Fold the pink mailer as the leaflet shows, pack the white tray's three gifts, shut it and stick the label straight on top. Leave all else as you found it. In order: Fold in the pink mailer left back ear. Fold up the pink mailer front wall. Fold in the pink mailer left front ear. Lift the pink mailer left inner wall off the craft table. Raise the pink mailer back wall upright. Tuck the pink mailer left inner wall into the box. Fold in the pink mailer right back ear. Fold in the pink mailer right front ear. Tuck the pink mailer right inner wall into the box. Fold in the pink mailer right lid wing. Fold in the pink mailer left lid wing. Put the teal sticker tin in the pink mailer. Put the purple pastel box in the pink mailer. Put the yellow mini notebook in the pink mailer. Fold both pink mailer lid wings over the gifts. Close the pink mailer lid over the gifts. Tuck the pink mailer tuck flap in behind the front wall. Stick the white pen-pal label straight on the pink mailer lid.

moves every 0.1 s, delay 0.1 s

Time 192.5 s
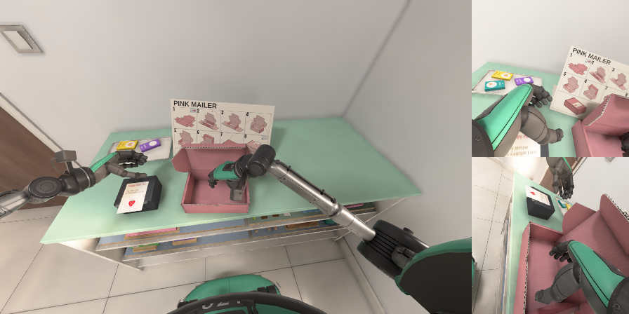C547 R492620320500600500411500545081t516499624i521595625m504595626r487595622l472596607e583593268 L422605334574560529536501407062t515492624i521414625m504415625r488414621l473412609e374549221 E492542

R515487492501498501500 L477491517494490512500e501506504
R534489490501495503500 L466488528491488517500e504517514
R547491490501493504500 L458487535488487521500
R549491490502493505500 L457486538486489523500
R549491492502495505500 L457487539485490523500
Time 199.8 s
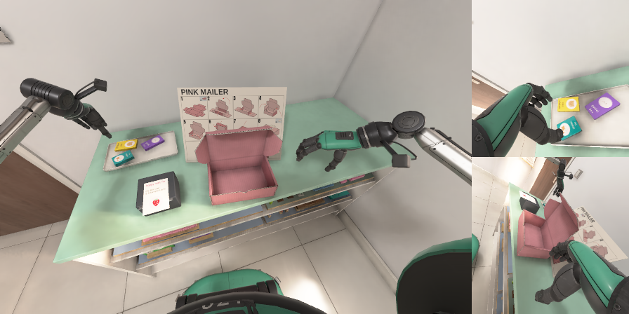C549 R565598328484599506407483534081t516499625i521595625m504594626r487595622l472596607e623560242 L383595363508599510566502425062t515492624i521414625m504415625r488414621l473412609e390561255 E492542

Re501520503 L500522500e501532503
R499499499e501521504 L500522500e500532503
Re500522505 L500521500e500533503
Re500522506 L500519500e500532503
R500499500e500520506 L501517500e500529503
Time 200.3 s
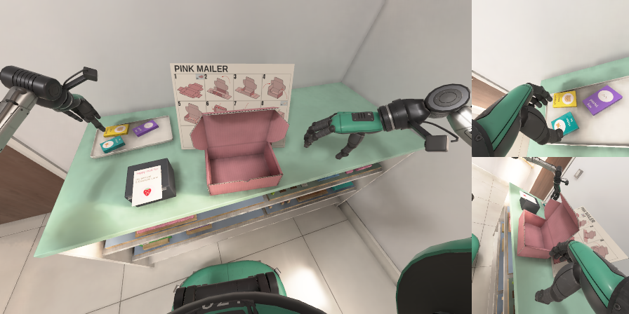C552 R566584322484599506408483534081t516499625i521595625m504594626r487595622l472596607e624557237 L384593357508599509565502424062t515492624i521414625m504415625r488414621l473412609e391564251 E492542

Re500517505 L500515500e501525502
R500500500e500514505 L500511500e502522502
R500501500e500510504 L500508499e503518502
Re500507503 Le503514502
L500501500501500500500
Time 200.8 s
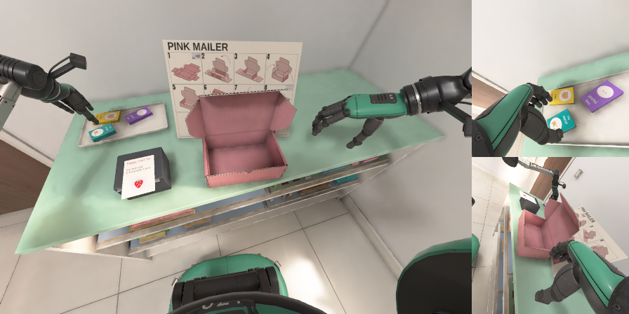C554 R567574318484599506408483534081t516499625i521595625m504594626r487595622l472596607e625556235 L384589353508599509565502424062t515492624i521414625m504415625r488414621l473412609e392567248 E492542

hold
hold
hold
hold
hold
L498521498
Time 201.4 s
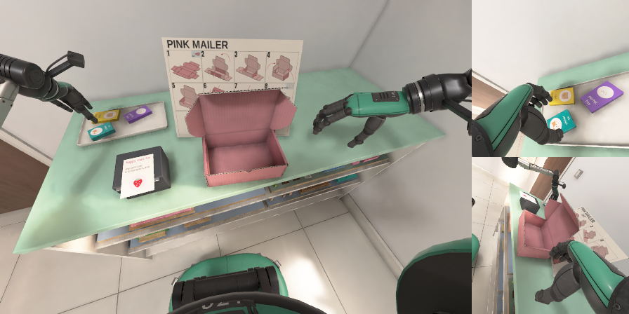C554 R567574318484599506408483534081t516499625i521595625m504594626r487595622l472596607e625556236 L384589353508599510565503424062t515492624i521414625m504415625r488414621l473412609e392568248 E492542

L495539496
L495543496
L496531498
L499523499
L500518499
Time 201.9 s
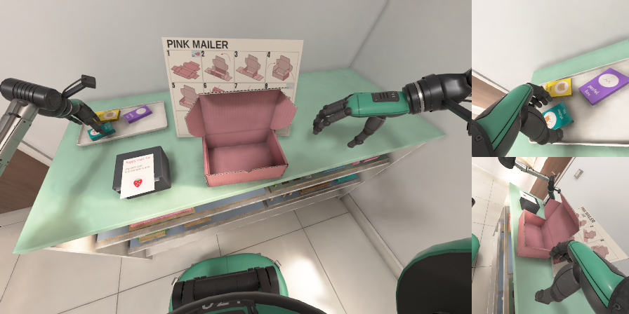C555 R567574318484599506408483534081t516499625i521595625m504594626r487595622l472596607e625556235 L383603352508599510565502424062t515492624i521414625m504415625r488414621l473412609e393572244 E492542

L501511500
hold
hold
hold
L500503500t500495500i500506500m500505500r500505500l500505500
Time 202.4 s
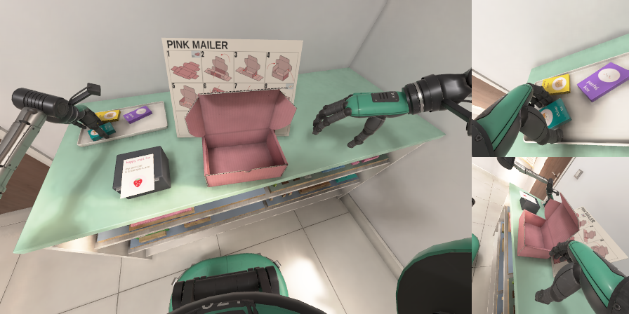C554 R567574318484599506408483534081t516499625i521595625m504594626r487595622l472596607e624556236 L383607352508599510565502424062t515492624i521414625m504415625r488414621l473412609e393573244 E492542

L500501500
Li500506500r500505500
Lt500495500i500505500m500505500r500505500l499504500
Lt500495500i500505500m500505500r500505500
Li500505500m500505500r500505500l500504500
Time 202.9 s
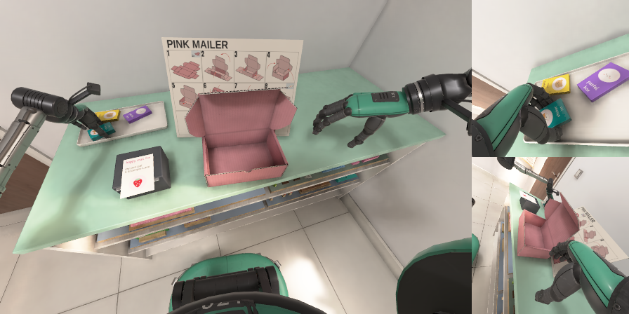C554 R567574318484599506408483534081t516499625i521595625m504594626r487595622l472596607e625556236 L383606352508599510565502424051t515487624i521423625m504421625r488422622l472419609e393573244 E492542

Lt501500500i500499500m500505500r500505500l500504500
Lm500504500r500505500l500504500
Lt500499500i501500500m500499500r499500500l500505500
Lt500491500i500504500m499500500r500501500
Lt500484498i500508499m500502499
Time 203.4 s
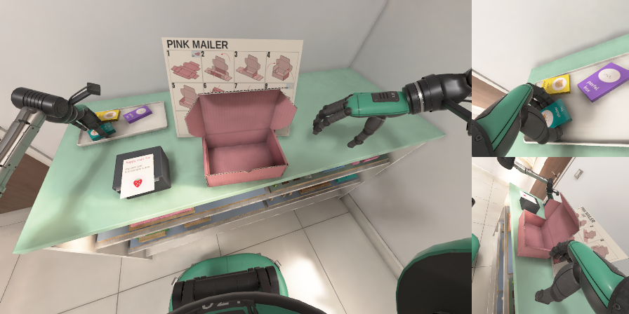C554 R567574318484599506408483534081t516499625i521595625m504594626r487595622l472596607e625556236 L383606352508599510565502424049t516488624i521423625m504425625r487425622l472426609e394573244 E492542

L501491499t501481497i499509499m500504499r501503499
L502475498m501505499
L504457496t500482497i500511498m500506499l500502500
L508449492500501500500
L517455485499507500500
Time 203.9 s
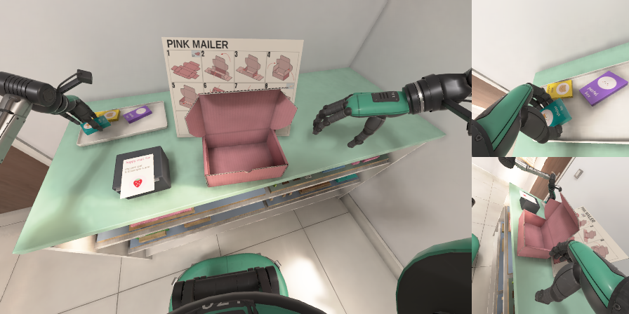C555 R567574318484599506408483534081t516499625i521595625m504594626r487595622l472596607e625556235 L384595351508599510565503424045t516485624i521425625m504425625r488425621l472428609e392571244 E492542

L530470478498515500500
L540484471497521500500
L545490467496525499500
L547491466496526499500
L547492466496527499500
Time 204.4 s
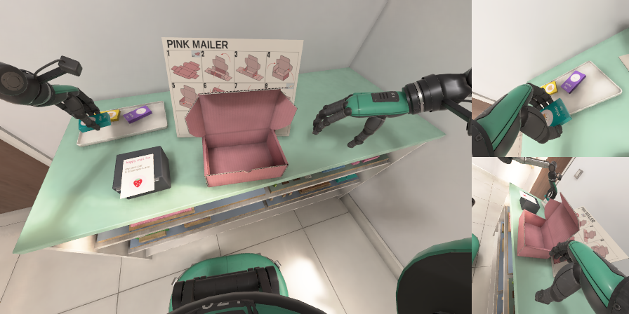C554 R567574318484599506408483534081t516499625i521595625m504594626r487595622l472596607e625556236 L401583338509599504540500408045t516485624i521425625m504425625r488426621l472428609e388569238 E492542

L548493466496527499500
L548492466496527498500
L548492466496526498500
L548492466496526498500
L549494467496525499500
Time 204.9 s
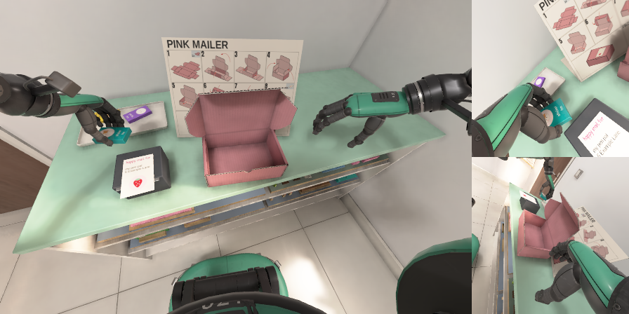C554 R567574318484599506408483534081t516499625i521595625m504594626r487595622l472596607e625556236 L424579321510599494496494400045t516485624i521425625m504425625r488426621l472428609e385568231 E492542

L549495468496523499500
L551498470496518499500t498482497m501506499r500502500l501501500
L552501472496511500500
L553504474496506500500
L553504475496504500500
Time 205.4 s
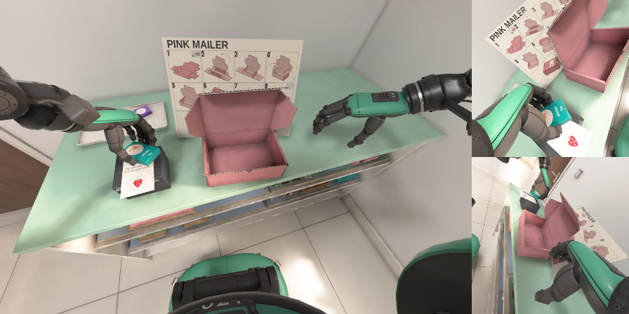C554 R567574318484599506408483534081t516499625i521595625m504594626r487595622l472596607e625556236 L449578305507599485467488406045t515485624i521425625m504425625r488425622l473428609e387570235 E492542

L554504480
L556503489500499500500
L557502498502496499500
L558501505503494498500
L557501510505494498500
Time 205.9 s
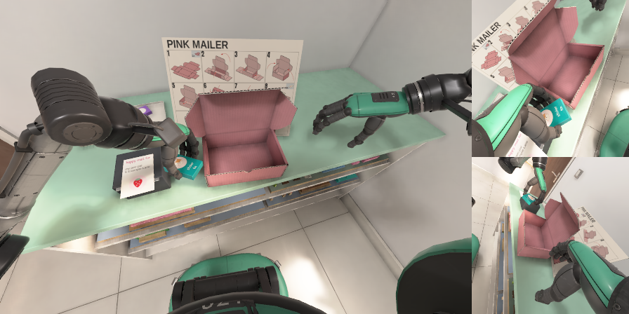C554 R567574318484599506408483534081t516499625i521595625m504594626r487595622l472596607e625556236 L477580299507599484467487406045t515485624i521425625m504425625r488425622l473429609e400576250 E492542

L555501515506494498500t500482497r500503499l499500500
L553501519507494498500
L553501523507495498500
L545506527507496498500
L532514531506497498500
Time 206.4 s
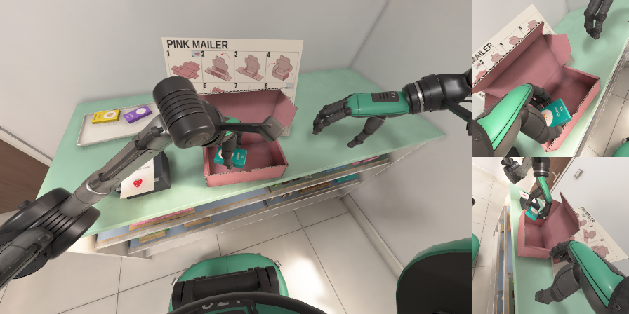C554 R567574318484599506408483534081t516499625i521595625m504594626r487595622l472596607e625556236 L504580308511599495476498403045t515485624i521425625m504425625r487425621l472428609e421578266 E492542

L517525530
L505536524
L498544516
L496546509
L497539504
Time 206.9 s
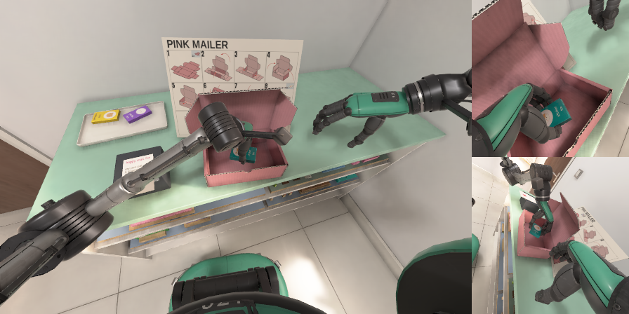C555 R567574318484599506408483534081t516499625i521595625m504594626r487595622l472596607e625556235 L511596319512599499478502402045t515485624i521425625m504425625r487425621l472428609e427581266 E492542

L498529501e493506490
L499517500
hold
L499502500t501482497
hold
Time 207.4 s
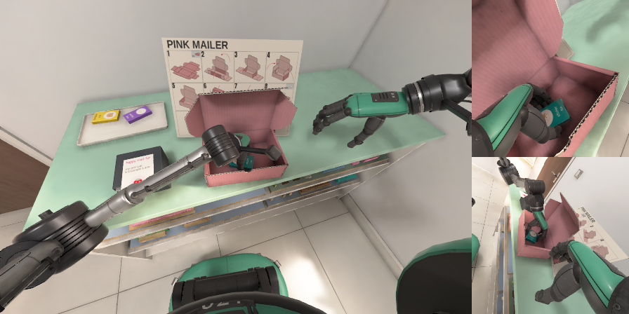C554 R567574318484599506408483534081t516499625i521595625m504594626r487595622l472596607e625556236 L511606320512599500478502402045t515485624i521425625m504425625r487425621l472428609e424584261 E492542

hold
L498503499500499500500t500491499i500505499m500503499r500501500
L498504498t499500500i500501500m500500501r500499500
Lt500501500i500499500m500499500l500499500
Lt499502500i500499500m500498500r500498500l500498500
Lt499502500i500498500m500498500r500498500l500497500
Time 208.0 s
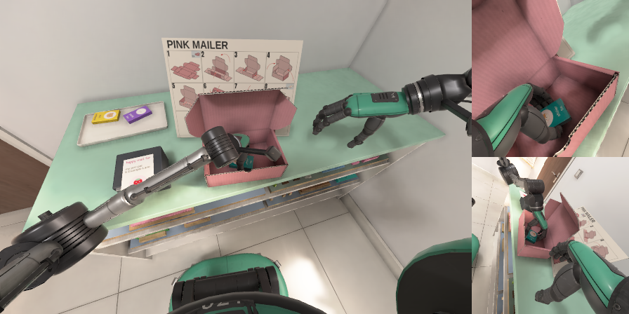C554 R567574318484599506408483534081t516499625i521595625m504594626r487595622l472596607e625556236 L510606320512599500479503402048t516486624i521423625m504423625r487423621l473427609e424584261 E492542

L499500499t499504500i500498500m500497500r500497500l500496500
L499485498t499510500i500491500m500489500r500491500l500487500
L500466498t499513500i500490500m500486500r500489500l500486500
L501453496t500506500m500491500
R500499499 L501452493t500501500m500498500
L501457481t500498500l500498499e506488514
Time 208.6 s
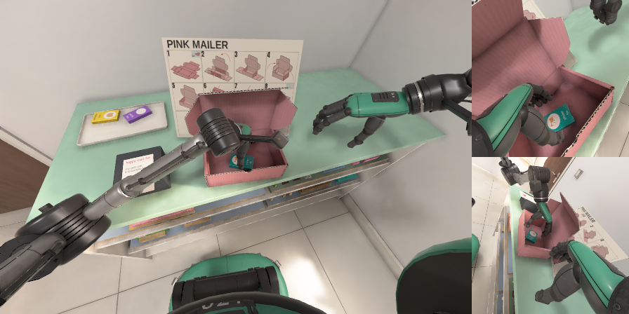C554 R567574318484599506408483534081t516499625i521595625m504594626r487595622l472596607e625556236 L510593318512599500479503402071t515497624i522412625m504410625r487412621l472411609e426582264 E492542

L497464471498501500500t500498500
L482476468496502501500
L465488470494504502500
L453496473492504502500
L448498475491505502500e455494478
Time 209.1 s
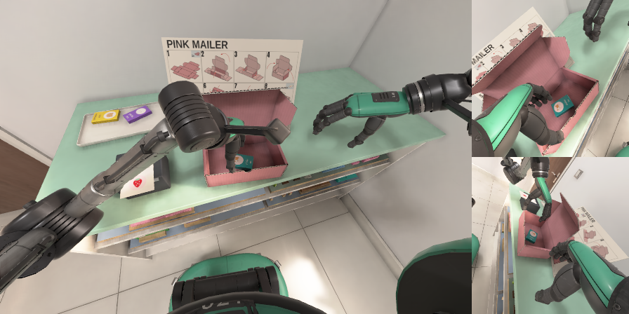C554 R567574318484599506408483534081t516499625i521595625m504594626r487595622l472596607e624556235 L501580305511599495476497403068t515495624i522412625m504411625r487411621l473413610e423579266 E492542

L446499480492506502500e447485476
L444499484493507503500e447483470
L443499488494507502500
L443498492495506502500
L443498501
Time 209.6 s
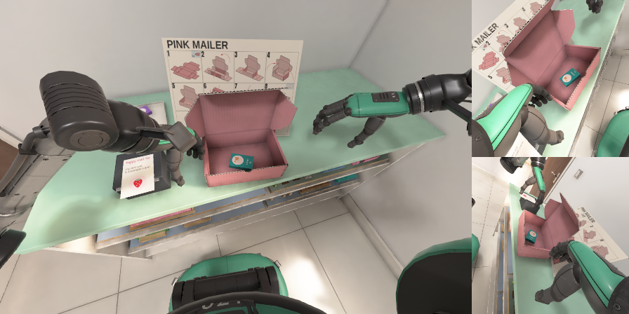C554 R567574318484599506408483534081t516499625i521595625m504594626r487595622l472596607e625556235 L474580296507598483466486407068t515495624i522412625m504411625r487411621l473413610e399574252 E492542

L444497510500499500500
L445496518502495499500
L446495522504493499500
L449496525504491500500e488491477
L452497528504490500500e495497486
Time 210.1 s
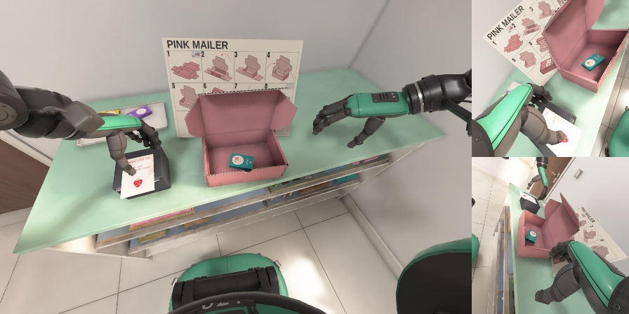C554 R567574318484599506408483534081t516499625i521595625m504594626r487595622l472596607e625556235 L447578303508599485471488405068t515495624i522412625m504411625r487411621l473413610e384565233 E492542

L461501536504485500500
L469504544503481500500
L476506550503477501500
L478507552503476502500
L479507553504475502500
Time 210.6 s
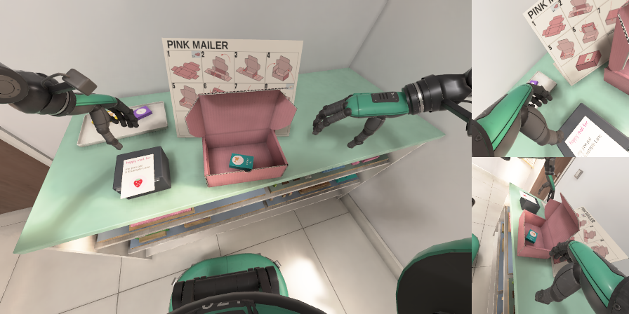C554 R567574318484599506408483534081t516499625i521595625m504594626r487595622l472596607e625556235 L429579324512599493501493400068t515495624i522412625m504411625r487411621l473413610e385566235 E492542

L479507553504475501500
L480507553504475501500
L480507553504475502500
L481507553504475502500
L481507553504475502500
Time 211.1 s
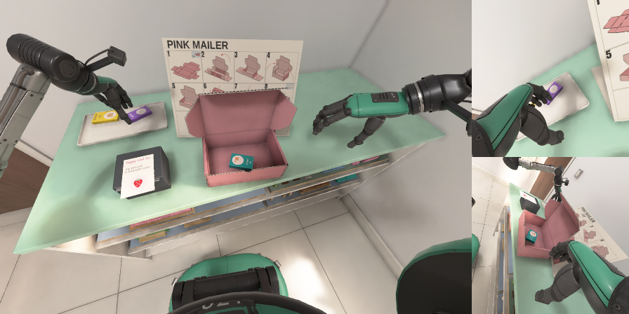C554 R567574318484599506408483534081t516499625i521595625m504594626r487595622l472596607e625556235 L418583351511599503542498409068t515495624i522412625m504411625r487411621l473413610e395568252 E492542

L481509551503476501500
L481513547503479502500
L483522537503486502500
L485528526502493502500
L491522514502497501500
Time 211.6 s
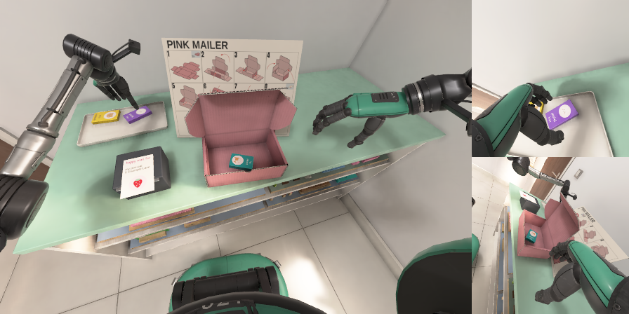C554 R567574318484599506408483534081t516499625i521595625m504594626r487595622l472596607e624556235 L408591373508599509569501428068t515495624i522412625m504411625r487411621l473413610e408564268 E492542

L497508506
hold
hold
hold
hold
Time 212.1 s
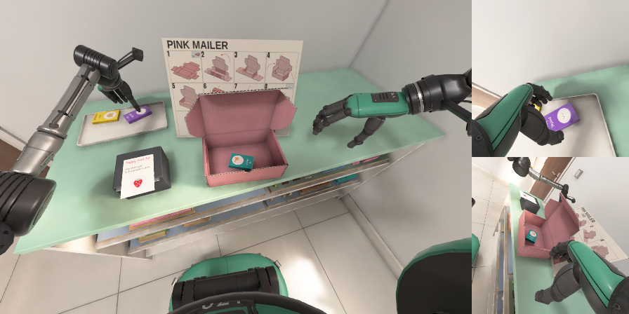C554 R567574318484599506408483534081t516499625i521595625m504594626r487595622l472596607e624556236 L407595376507599510570503429068t515495624i522412625m504411625r487411621l473413610e410565270 E492542

hold
hold
L500499501
hold
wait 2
L500517500
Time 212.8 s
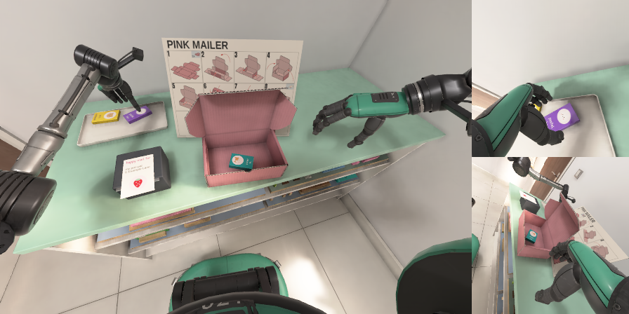C554 R567574318484599506408483534081t516499625i521595625m504594626r487595622l472596607e625556235 L407595376507599510570503429068t515495624i522412625m504411625r487411621l473413610e410564270 E492542

L500532500
L500535499
L500523500
L500512500500500500500
hold
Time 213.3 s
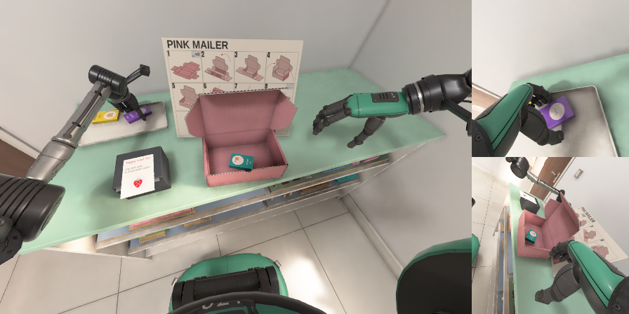C554 R567574318484599506408483534081t516499625i521595625m504594626r487595622l472596607e625556235 L407606377507599510570503429069t515495624i522412625m504411625r487411621l473413610e412568268 E492542

L500503499
Lm499501500
hold
L499502499t500494500i499506500m500505500r500505500l499501500
L499500499
Li500506500m500505500r500505500l499500499
L500499500t500495500i500505500m500505500r500505500
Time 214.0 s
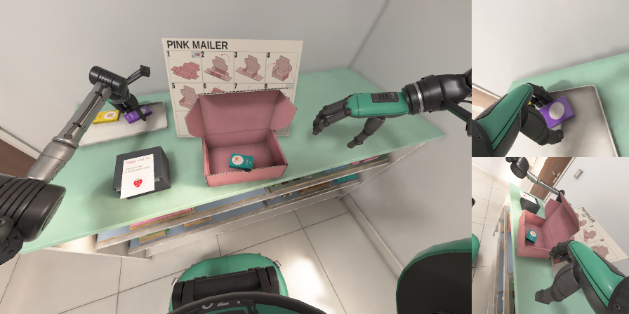C554 R567574318484599506408483534081t516499625i521595625m504594626r487595622l472596607e624556236 L407606377507599510570502429061t515492624i521417625m504414625r487415621l473416611e412568269 E492542

Lt500495500i500505500m500505500r500505500l499497498
Li500505500m500505500r500505500l499496498
Lt500496500i500505500m500505500r500505500l499492498
Lt500496500i500501500m500505500r500505500
Lt500501500i500499500m500505500r500505500
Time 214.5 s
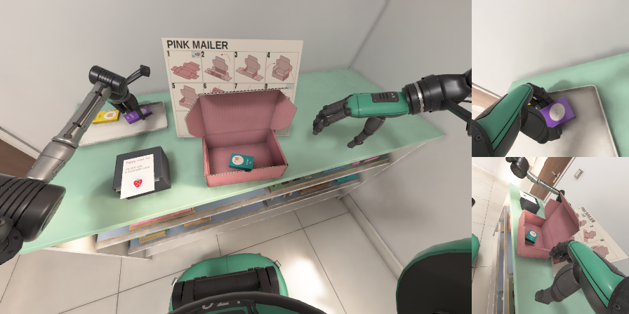C554 R567574318484599506408483534081t516499625i521595625m504594626r487595622l472596607e625556235 L407606376507599510570502429049t515486624i521423625m504422625r487422621l473415610e412568269 E492542

Lt500499500i500501500m500499500r501500500
Lt500492500i500504500m500500499r500501500
Lt500485498i500508499m500502499r500502500
Lt501482497i500509498m500504499l500501500
L500497500r500503499
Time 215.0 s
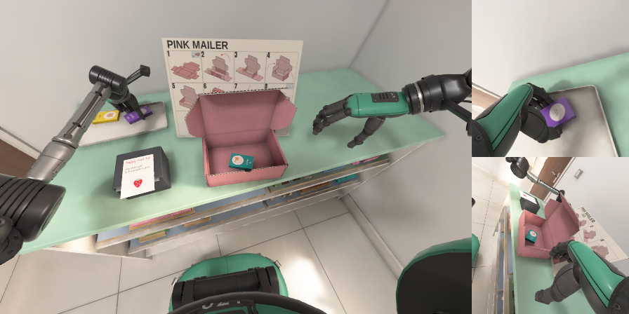C554 R567574318484599506408483534081t516499625i521595625m504594626r487595622l472596607e625556235 L407606376507599510570503429046t515485625i521424625m504423625r487424622l472409609e412568269 E492542

L501483499t500483497i500510498m500505499r500504499l500501500e494494501
L502465497l500502501
L505452493500501500500r500503500
L509450488499503500500l500501500
L515462475498511500500l500499500
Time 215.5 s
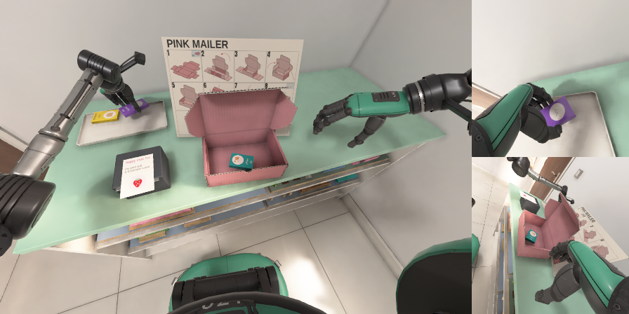C555 R567574318484599506408483534081t516499625i521595625m504594626r487595622l472596607e625556235 L408595375507599510570503429045t516484624i521424625m504424625r487424622l472412610e409565269 E492542

L519476461498518499500
L522488451497524499500
L523491448497526499500e471508464
L525493448496527499500e473503465
L525493447496526499500
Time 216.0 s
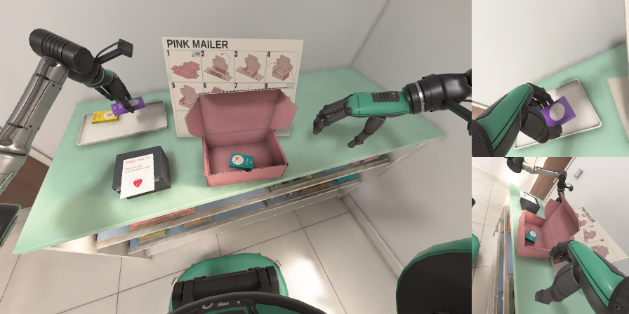C555 R567574318484599506408483534081t516499625i521595625m504594626r487595622l472596607e625556235 L417583356509599505546501411045t516484624i521424625m504424625r487424622l472412610e398568257 E492542

L526493447496527499500
L525493447496527499500
L525493448496527498500
L525493448496526498500
L527493449496525499500t499483498r501504499
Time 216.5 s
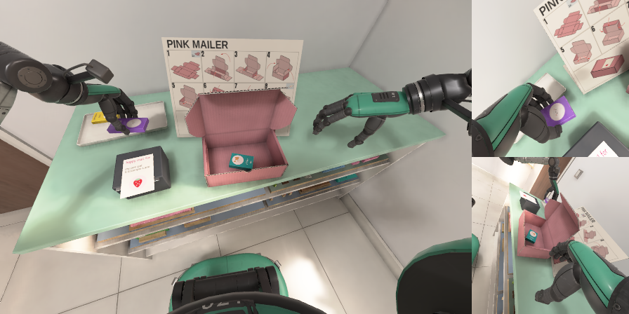C554 R567574318484599506408483534081t516499625i521595625m504594626r487595622l472596607e625556235 L430579330510599496502496400045t516484624i521424625m504424625r487424622l472412610e388567240 E492542

L530494451495524499500
L537497458495518500500
L544501465495512500500
L550504471496508500500
L552505475496505500500
